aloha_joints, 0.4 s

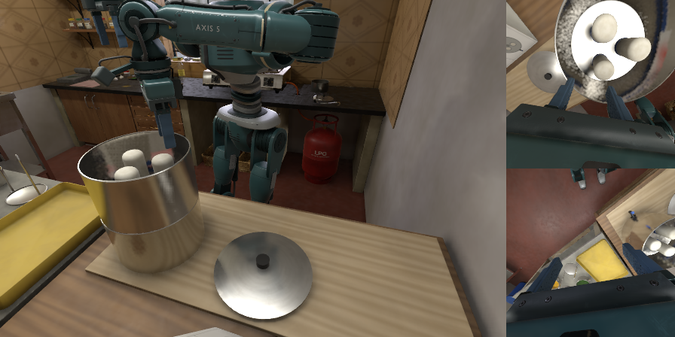R joints 125 30 -96 97 -58 98 -112, 405 -99 475, 0 0 -100, 0 100 0, 110. L joints 97 50 -89 94 94 -95 -158, 494 262 321, 1 0 -100, -36 -93 0, 58. Torso joints 496. Base. Camera 730 724 542, -62 -57 -53, -67 74 -2
[1.690, 0.876, -1.554, 1.633, 1.648, -1.663, -2.750, 0.53, 2.188, 0.523, -1.674, 1.698, -1.014, 1.709, -1.954, 1.00, 0.496, 0.000, 0.000, 0.000]

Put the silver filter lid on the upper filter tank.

[1.663, 1.117, -1.552, 1.652, 1.615, -1.666, -2.666, 0.53, 2.189, 0.523, -1.674, 1.697, -1.014, 1.710, -1.954, 1.00, 0.496, 0.000, 0.000, 0.000]
